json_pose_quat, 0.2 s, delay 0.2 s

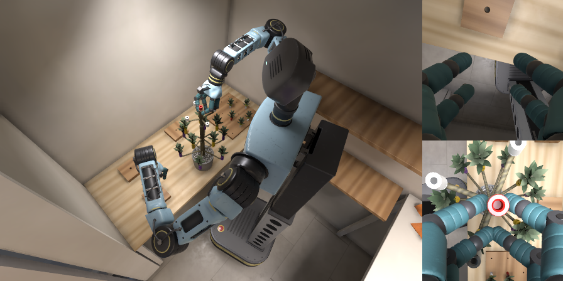R 364 -60 455, 14 40 -91, 97 -23 4, 10, tips 18 -10 130, 19 16 131, -19 5 127, -19 -5 128. L 430 244 244, 0 0 -100, 0 -100 0, 39, tips 19 28 131, 19 -28 131, -19 -28 131, -19 28 131. Base. Camera 16 495 1201, 27 -49 -83, -87 -50 1
{"right": {"position": [0.364, -0.060, 0.455], "rotation": [0.116, -0.763, -0.609, -0.181], "gripper": 0.010, "thumb": [0.018, -0.010, 0.130], "index": [0.019, 0.016, 0.131], "middle": [-0.019, 0.005, 0.127], "ring": [-0.019, -0.005, 0.128]}, "left": {"position": [0.430, 0.244, 0.244], "rotation": [0.000, 1.000, 0.000, -0.001], "gripper": 0.039, "thumb": [0.019, 0.028, 0.131], "index": [0.019, -0.028, 0.131], "middle": [-0.019, -0.028, 0.131], "ring": [-0.019, 0.028, 0.131]}, "base": [0.000, 0.000, 0.000]}

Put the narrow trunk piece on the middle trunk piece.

{"right": {"position": [0.363, -0.060, 0.432], "gripper": 0.000, "thumb": [0.018, 0.017, 0.114], "index": [0.019, -0.029, 0.096], "middle": [-0.019, -0.028, 0.100], "ring": [-0.019, 0.028, 0.100]}, "left": {"index": [0.019, -0.028, 0.132], "middle": [-0.019, -0.028, 0.132]}}
